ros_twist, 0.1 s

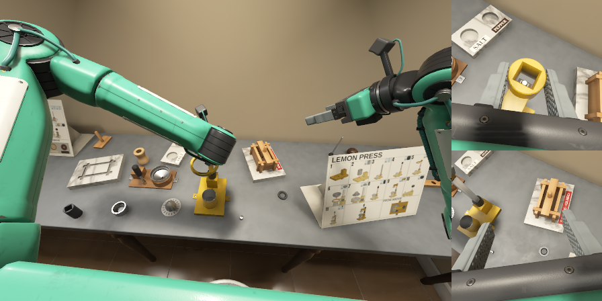R 535 -210 447, 54 46 -70, 65 -76 -1, 80. L 570 106 301, 75 26 -61, 34 -94 2, 41. Base. Camera 136 6 702, 69 6 -72, 9 -100 0

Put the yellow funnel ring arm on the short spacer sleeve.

right_twist: {linear: {x: 0.000, y: 0.000, z: 0.000}, angular: {x: 0.00, y: 0.00, z: 0.00}}
right_gripper: {position: 0.080}
left_twist: {linear: {x: -0.002, y: 0.001, z: -0.064}, angular: {x: 0.00, y: 0.00, z: 0.00}}
left_gripper: {position: 0.031}
cmd_vel: {linear: {x: 0.000, y: 0.000}, angular: {z: 0.00}}
